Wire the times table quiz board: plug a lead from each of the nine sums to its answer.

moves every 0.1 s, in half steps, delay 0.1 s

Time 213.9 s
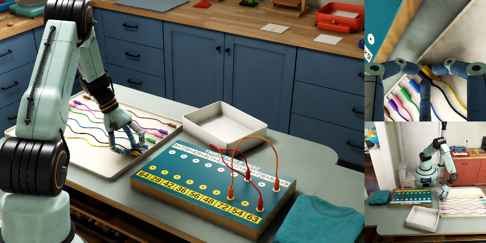C530 R459715582545587479422550537024t500480633i518510633m483510632e431593538

R499498507506500503500t500505500i496498500m504498500
R500496516513498507500
R501492522519498510500t500505500i495498500m504497500
R502492529524498514500t500502499i496498498m503498498
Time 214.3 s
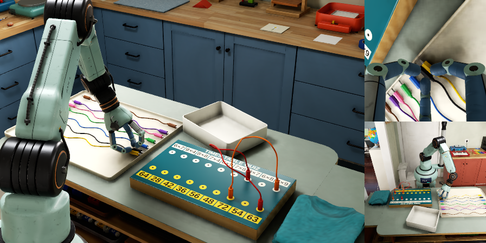C530 R459714584542589485420545539016t500484633i514508633m486508633e431591537

R503492526521496514500t500507495i490494493m510494493
R501494518515496507500t500502499i497498498m503498498
R500496509509498504500t500505497i494496496m507496496
Rt500497503i504502504m496503504
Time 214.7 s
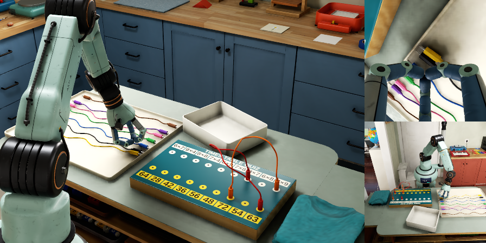C530 R459713589536593498416533543003t500489630i508505629m492504629e434587533

hold
hold
R500502496494502497500t500493501i507504502m493504502
R499506487487502493500i506504500
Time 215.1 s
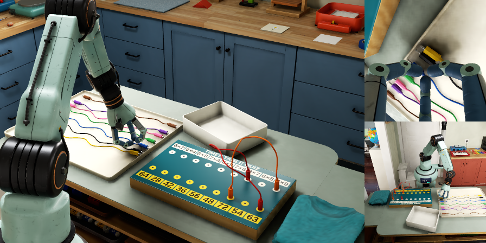C530 R459713589535594498416532543010t500486632i511506632m489507632e434587533

R499510478480504488500t500495500i505503500m495503500
R501510472474504487500
R500508475477504487500
R499504482485502490500
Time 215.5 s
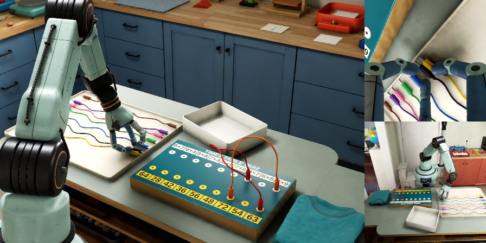C530 R459715584542589483420546539023t500480633i517510633m483510632e432591537

R499504489493502495500
R499500498497500499500
R500500500
hold
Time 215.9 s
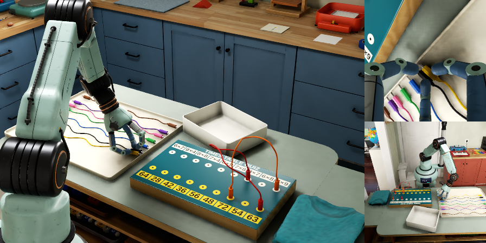C530 R459715582545586478422550537024t500480633i517510633m483510632e431593539

R501500502t500506500i496498500m504497500
R499498507506500503500
R501496513513498507500i496498500m504497500
R501494522519496510500t500502499i497498498m503498498
R502494529524496514500t500506496i491495494m508495494
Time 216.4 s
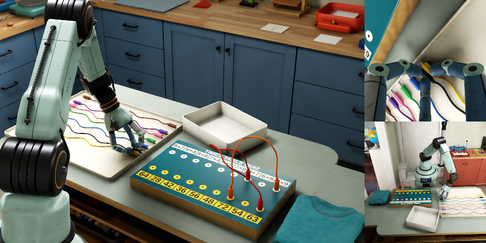C530 R459715584543588483420546539014t500486633i514508633m486508633e431592537

R503494526523498513500t500501499i497498498m503499498
R500494516516498509500t500503498i495497497m506497497
R499496510t500497503i504502504m497502504
Rt500497502
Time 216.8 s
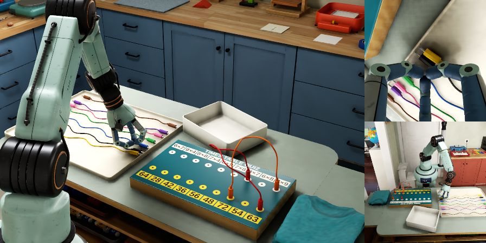C530 R459714589536593498416533543004t500489630i508505629m492505629e434588534

hold
Ri502501501m498501501
R502500499
R504500495
